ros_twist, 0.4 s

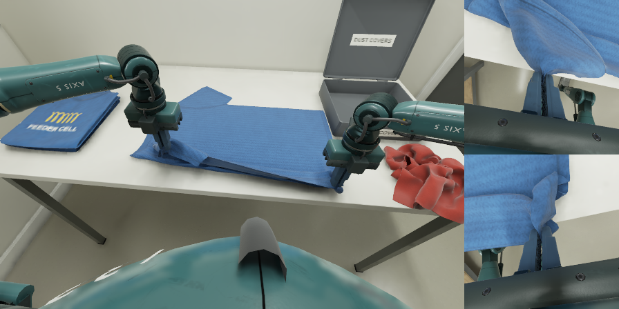R 438 -236 869, -11 0 -99, 1 -100 0, 4. L 462 221 935, 0 1 -100, 0 -100 -1, 4. Base. Head 6 49. Camera 107 8 1323, 66 7 -75, 10 -99 0

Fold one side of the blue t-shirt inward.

right_twist: {linear: {x: -0.035, y: 0.001, z: -0.016}, angular: {x: 0.01, y: 0.03, z: 0.00}}
right_gripper: {position: 0.006}
left_twist: {linear: {x: -0.071, y: 0.000, z: -0.038}, angular: {x: 0.00, y: 0.02, z: 0.00}}
left_gripper: {position: 0.000}
cmd_vel: {linear: {x: 0.000, y: 0.000}, angular: {z: 0.000}}
head: {pan: 0.00, tilt: 0.00}
